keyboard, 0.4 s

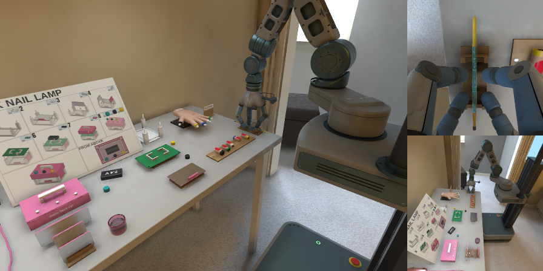R 198 438 930, 0 100 -1, -100 0 0, 33, tips 0 -26 157, 26 0 157, 0 26 157, -26 0 157. Base. Camera 468, -1 46 89, 100 3 0

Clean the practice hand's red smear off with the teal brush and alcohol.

> f2 x6 thumb 0 5 0 index -4 0 0 middle 0 -4 0 ring 4 0 0
